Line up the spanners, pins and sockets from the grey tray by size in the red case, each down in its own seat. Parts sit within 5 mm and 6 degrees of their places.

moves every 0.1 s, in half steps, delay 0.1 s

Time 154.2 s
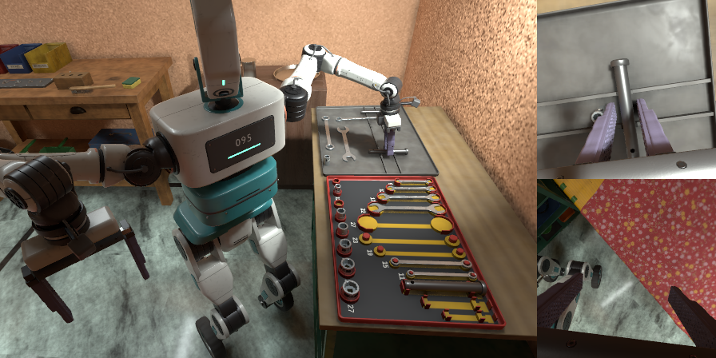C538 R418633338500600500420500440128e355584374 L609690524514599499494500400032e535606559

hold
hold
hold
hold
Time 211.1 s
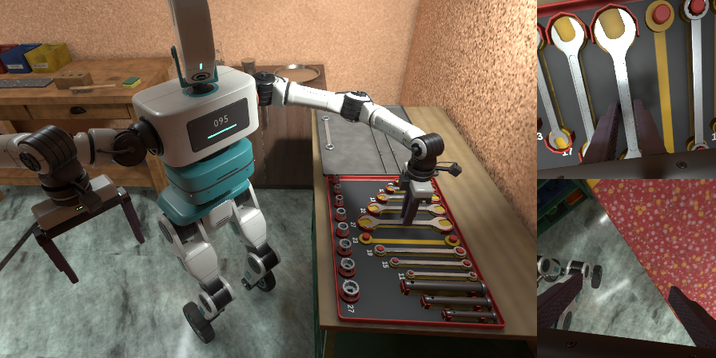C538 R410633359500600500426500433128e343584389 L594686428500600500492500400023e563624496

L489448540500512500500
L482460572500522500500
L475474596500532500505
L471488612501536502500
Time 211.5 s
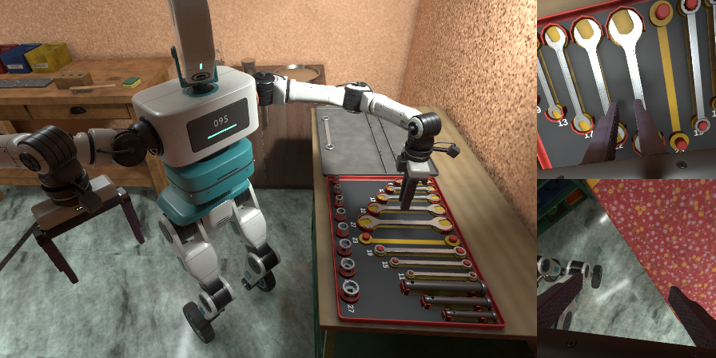C538 R410633359500600500426500433128e343584389 L592675437501600499482500402023e566620506

L468498615501536502500
L468502615501536502500
L468500615503538501500
L468500615503538503500
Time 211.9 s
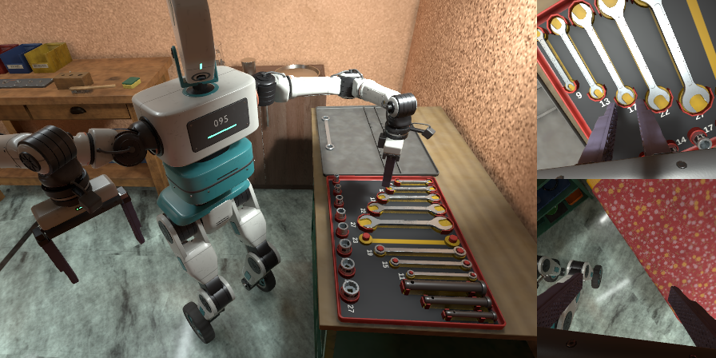C538 R410633359500600500426500433128e343584389 L586673458501600499460499408028e564620533

L470502614502538504500
L470502614501536502500
L468500615501536502500
L468500615501536502500
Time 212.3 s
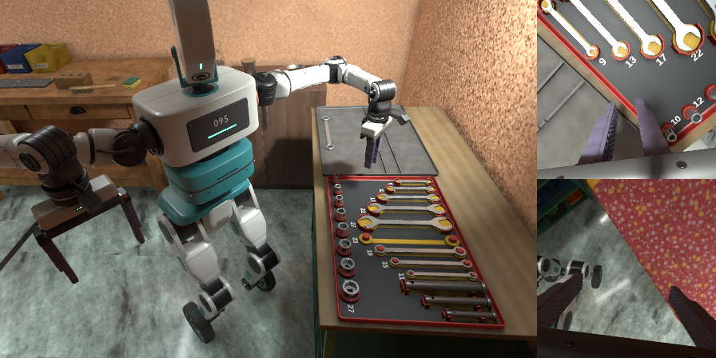C538 R410633359500600500426500433128e343584389 L578673486501600500433500425028e554615557

L470500614501536502500e415468590
L470500614501538502500e408470578
L469500612501538502500e400468571
L470500614503536501500e394472562
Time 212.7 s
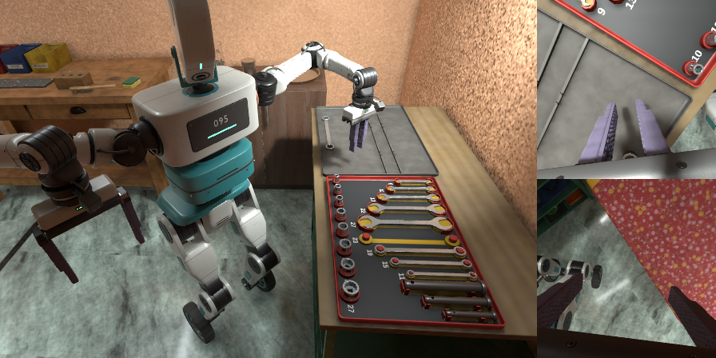C538 R410633359500600500426500433128e343584389 L572673508500600499417500444028e534607577

L470500614502536499500e391480551
L470500614500536500500e389486541
L472500613501536502500e397488528
L472502613503538501500e402494520
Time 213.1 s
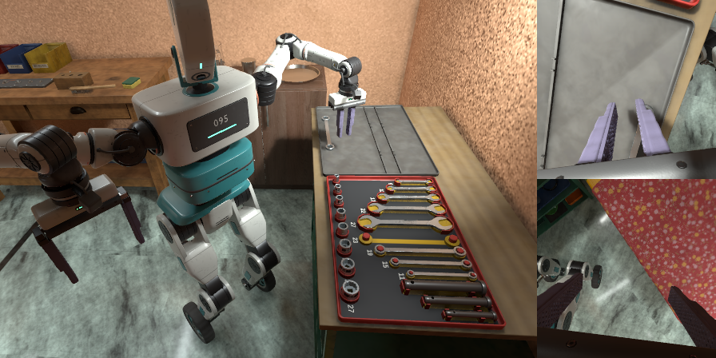C538 R410633359500600500426500433128e343584389 L564673536501600499404500472028e510603589

L471508612503538501500e405500514
L472518600501532502500e423508508
L478528582500526500500
L488532551502518499500
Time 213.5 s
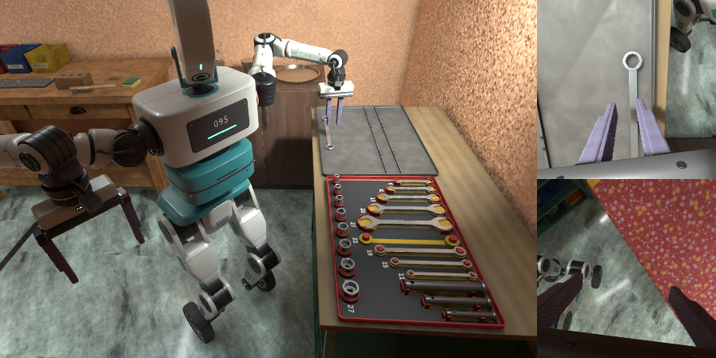C538 R410633359500600500426500433128e343584389 L557675559500600499400500498028e489603592

L494530525503510501500
L499518507
hold
hold
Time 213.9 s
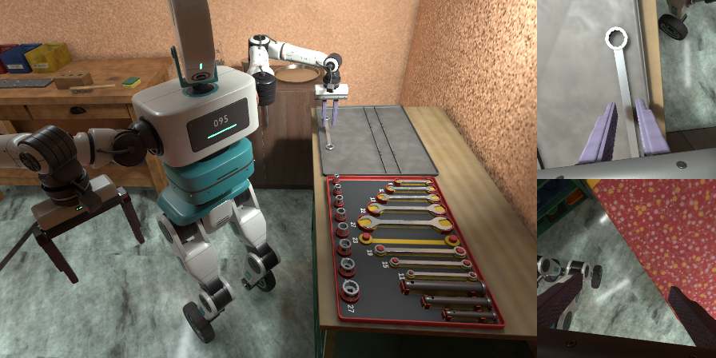C538 R410633359500600500426500433128e343584389 L555681567500600500400500507028e485604592

hold
hold
L500512500
L500524500
L500534500
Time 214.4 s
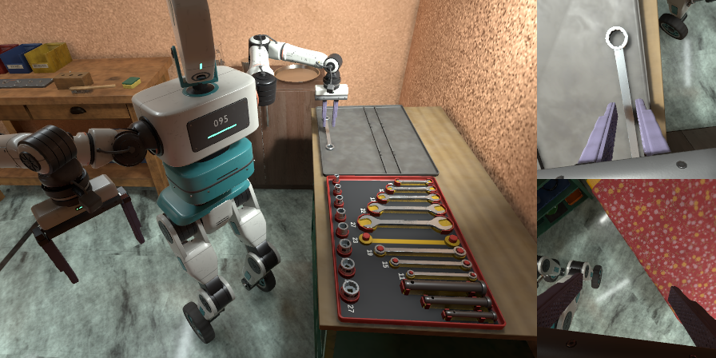C538 R410633359500600500426500433128e343584389 L555682567500600500400500507028e485604592

L500540500e505516502
L499538498
L500530500
L500520500
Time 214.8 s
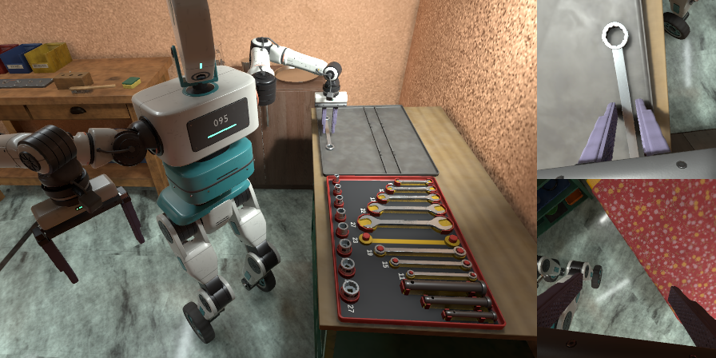C538 R410633359500600500426500433128e343584389 L555690566500600500400500507028e487607592

L500512500500500500472
hold
hold
hold
